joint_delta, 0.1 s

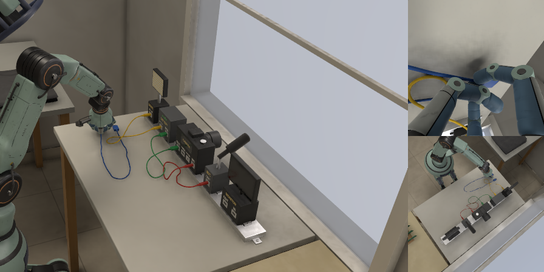R joints -38 10 110 12 32 -50, 375 355 10, 9 38 -92, 21 90 39, 13, tips 0 28 100, 8 0 126, -8 0 126. Torso joints 64. Base. Camera 25 -1316 1071, 37 77 -53, 92 -37 10

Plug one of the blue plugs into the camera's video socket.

R505472488474536549487t500500500i489500492m511500492 B500500500
